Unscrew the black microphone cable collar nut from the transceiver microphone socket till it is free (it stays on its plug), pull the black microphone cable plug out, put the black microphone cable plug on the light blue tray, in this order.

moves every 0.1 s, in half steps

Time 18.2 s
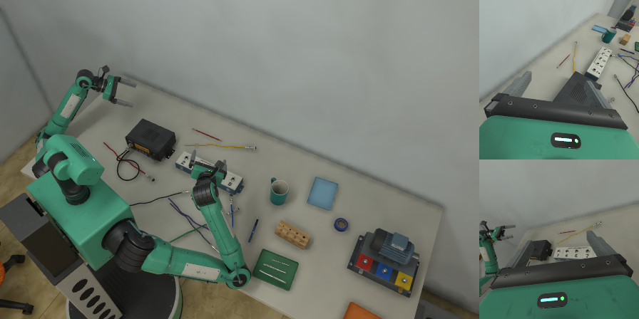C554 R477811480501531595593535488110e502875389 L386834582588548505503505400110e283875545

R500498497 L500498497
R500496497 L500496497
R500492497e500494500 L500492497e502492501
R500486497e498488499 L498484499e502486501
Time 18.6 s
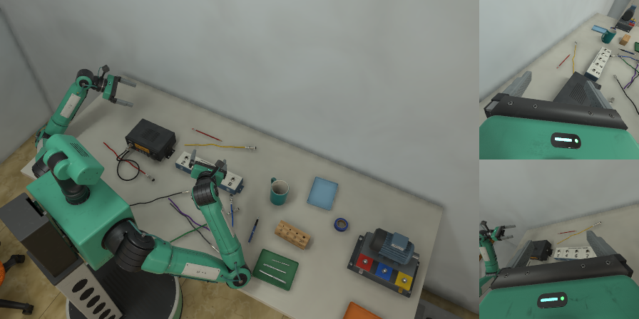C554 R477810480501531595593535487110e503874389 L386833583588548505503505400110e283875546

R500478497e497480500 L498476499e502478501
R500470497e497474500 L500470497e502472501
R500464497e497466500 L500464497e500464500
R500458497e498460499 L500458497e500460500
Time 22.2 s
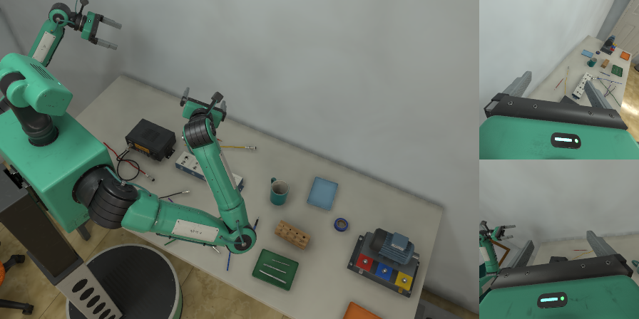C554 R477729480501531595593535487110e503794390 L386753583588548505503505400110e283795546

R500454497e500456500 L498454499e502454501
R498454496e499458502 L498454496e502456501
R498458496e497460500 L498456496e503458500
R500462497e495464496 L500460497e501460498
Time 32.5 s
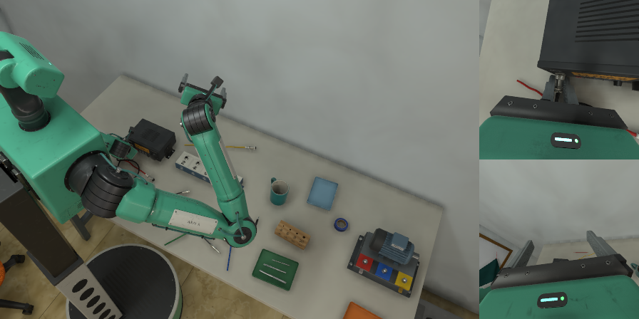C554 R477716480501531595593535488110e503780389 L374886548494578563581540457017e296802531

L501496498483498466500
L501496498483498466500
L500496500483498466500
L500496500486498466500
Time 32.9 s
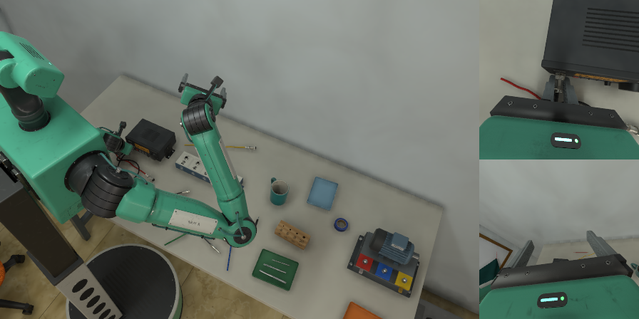C554 R477716480501531595593535488110e503779389 L374887547514585551588513454017e286796533

L500494500486498466500
L500494500485498468500
L500494500485498468500
L499494502485498468500
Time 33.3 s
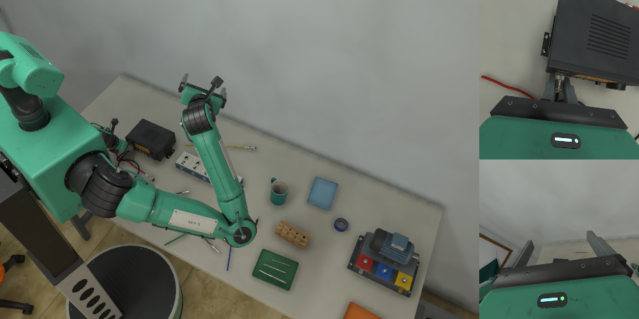C554 R477716480501531595593535487110e503779389 L375887547535584541588486454017e278790533

L499492502483498466500
L499492502486498466500
L499492502486498466500
L498492503485498468500
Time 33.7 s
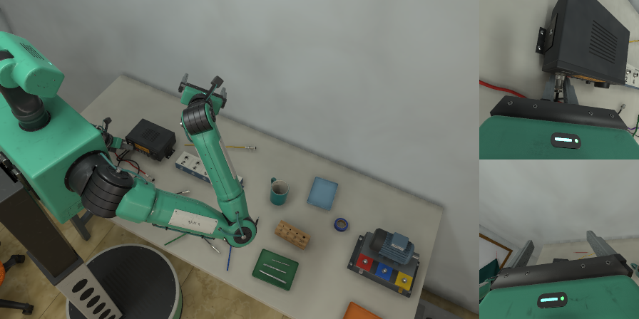C554 R477716480501531595593535487110e503779389 L376887546555578530581459457017e271787530

L498492503485498468500
L498492503485498468500
L498492506485498468500
L496492505485496468500
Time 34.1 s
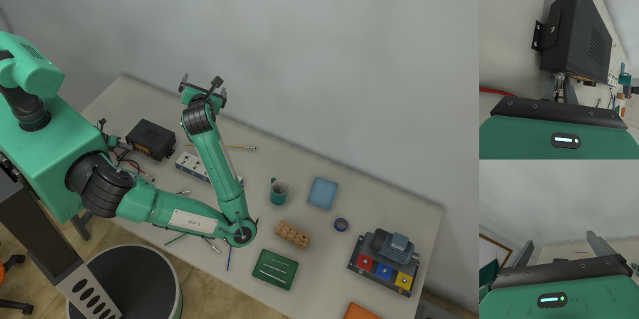C554 R477716480501531595593535487110e503779389 L376887546573566520568436464017e266791521

L495492506485496468500
L494492508485498468500
L494492508486498469500
L493492509492496481500
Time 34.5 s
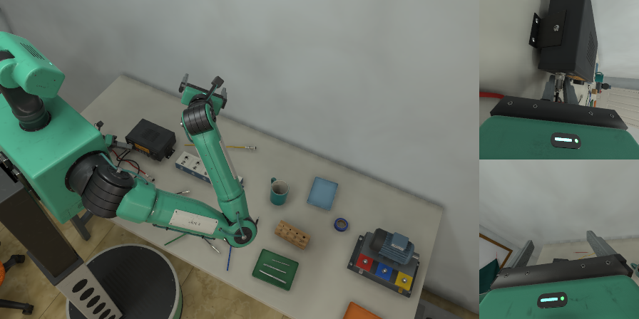C554 R478716480501531595593535487110e503779389 L377886545586549513550418473017e265798508

hold
L491494508501496498500
hold
hold
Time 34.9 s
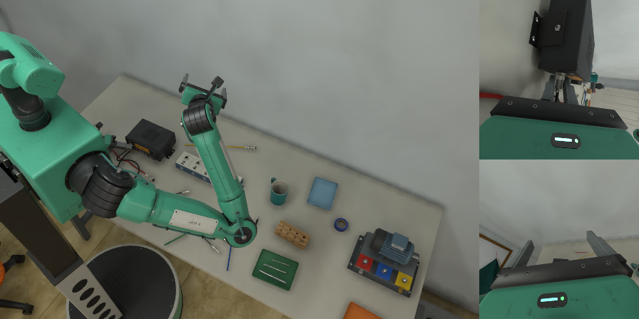C554 R478716480501531595593535487110e503779389 L377886545588546513548416475017e266800506

L498498499500500500500
hold
hold
hold
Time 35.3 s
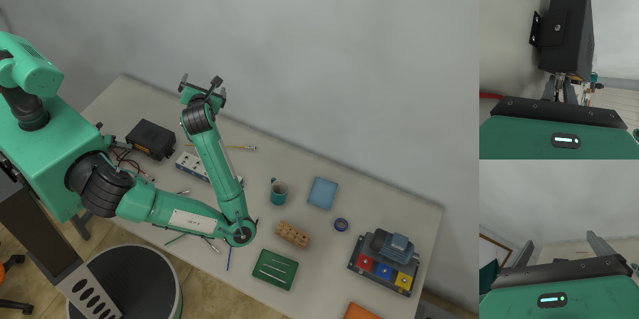C554 R477716480501531595593535487110e502779389 L377886545588546512548416475017e266800506

L500498497500500500500
hold
hold
hold
L500498497500500500511
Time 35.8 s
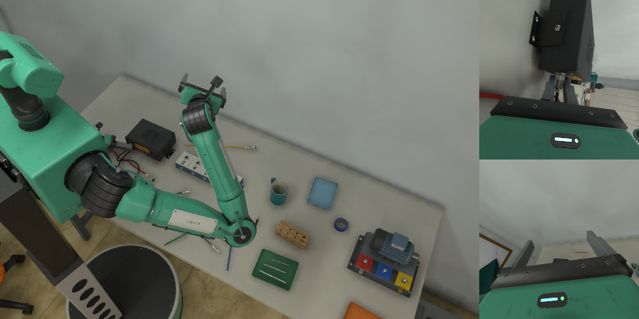C554 R477716480501531595593535487110e502780389 L377886545588546512548416475017e266800506

hold
hold
hold
hold
L500502500511498519500
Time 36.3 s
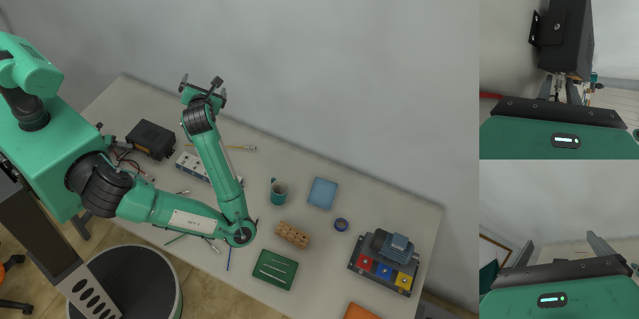C554 R477716480501531595593535487110e502780389 L377886545588546512548416476028e266800506

L502504501527498547500
L499502502538498565500e516436622
L492500504541498575500e540448618
L486504502540500582500e559482584
